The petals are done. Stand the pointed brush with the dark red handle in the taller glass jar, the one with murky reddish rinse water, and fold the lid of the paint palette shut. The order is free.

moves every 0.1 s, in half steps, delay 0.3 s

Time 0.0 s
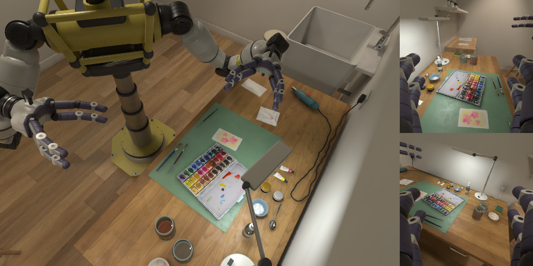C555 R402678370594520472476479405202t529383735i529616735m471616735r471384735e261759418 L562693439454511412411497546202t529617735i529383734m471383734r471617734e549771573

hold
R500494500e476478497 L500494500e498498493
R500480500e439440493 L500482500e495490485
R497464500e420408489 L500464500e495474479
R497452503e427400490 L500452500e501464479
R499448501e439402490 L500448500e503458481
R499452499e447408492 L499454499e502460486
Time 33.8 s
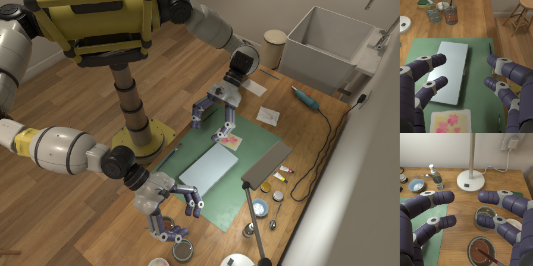C555 R495727306568559457447500415045t529465711i529535711m471535710r471465711e324668373 L513729411457564437419503559089t529558734i529443734m471441735r471557735e575734563

done
